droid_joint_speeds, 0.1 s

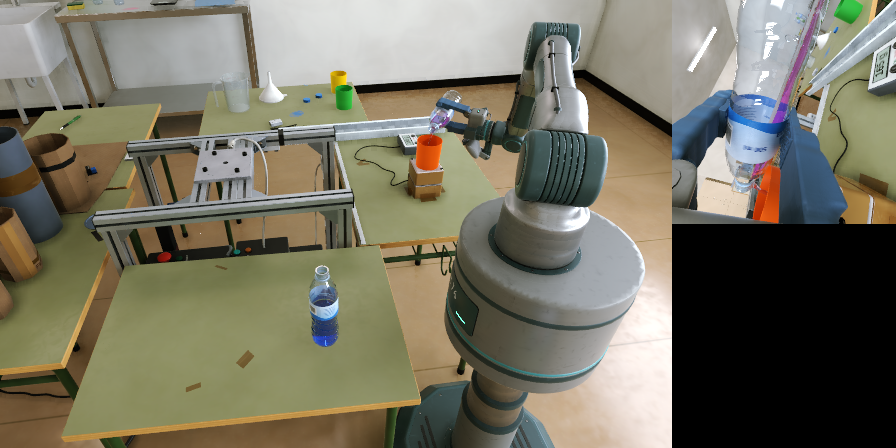R joints 113 72 82 -79 -85 -71, 3 -693 199, 82 -57 1, -5 -8 -100, 56. Torso joints 270. Camera 494 631 863, -9 -78 -62, -99 13 -2

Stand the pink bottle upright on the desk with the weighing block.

[-0.01, 0.00, -0.01, 0.01, 0.01, 0.01, 0.47, 0.000]
